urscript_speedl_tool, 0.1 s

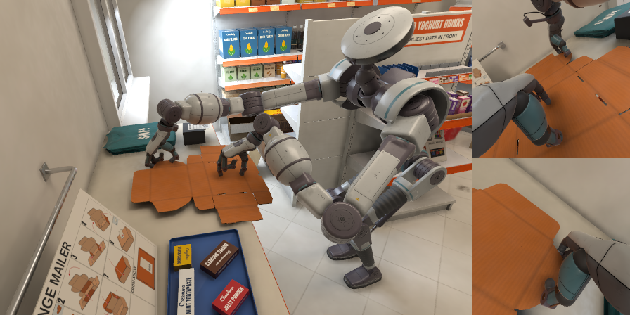R -341 694 1099, 24 97 8, -92 26 -28, 30, tips 24 24 133, 24 94 135, 8 55 93. L -45 685 1015, -13 99 -2, 96 13 23, 46, tips 21 -12 153, 21 -102 155, 9 -55 86. Base. Camera 1509, -2 52 86, 100 3 0

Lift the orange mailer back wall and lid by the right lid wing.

speedl(in_tool([0.005, -0.035, -0.068, 0.00, 0.00, 0.00]), a=5) # right
rq_move(192) # right
set_thumb([0.000, 0.000, 0.000]) # right
set_index([0.000, 0.000, 0.000]) # right
set_middle([0.000, 0.000, 0.000]) # right
speedl(in_tool([0.003, -0.001, 0.007, -0.34, 0.01, -0.04]), a=5) # left
rq_move(159) # left
set_thumb([-0.002, 0.011, 0.000]) # left
set_index([-0.003, -0.011, -0.001]) # left
set_middle([0.000, 0.000, 0.000]) # left
set_base([0.000, 0.000, 0.00])
